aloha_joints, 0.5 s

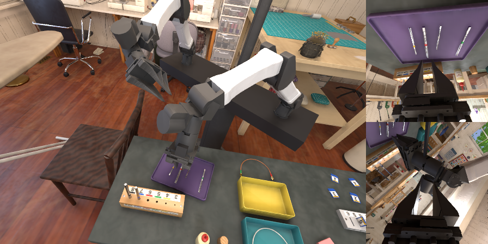R joints 19 38 74 1 36 30, 539 27 234, 25 94 -24, -58 34 74, 28. L joints 17 55 53 49 108 38, 592 164 52, 44 19 -88, -42 91 -1, 19. Camera 821 329 547, -55 -43 -72, -69 72 9
[0.299, 0.959, 0.933, 0.860, 1.887, 0.669, 0.25, 0.337, 0.660, 1.300, 0.020, 0.635, 0.529, 0.37]

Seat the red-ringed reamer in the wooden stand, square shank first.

[0.299, 0.972, 0.927, 0.853, 1.886, 0.668, 0.25, 0.337, 0.661, 1.299, 0.020, 0.635, 0.529, 0.37]
